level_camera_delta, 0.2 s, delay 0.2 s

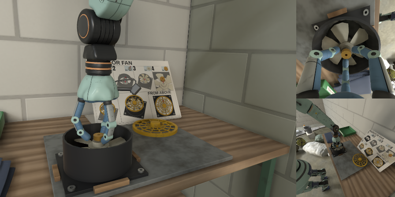R -113 203 488, 0 100 0, -27 0 -96, 36, tips 0 -26 147, 23 13 147, -23 13 147. Camera 299, 1 21 98, 100 -5 0

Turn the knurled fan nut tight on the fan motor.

R500499500500409499488t500505500i495497500m505497500
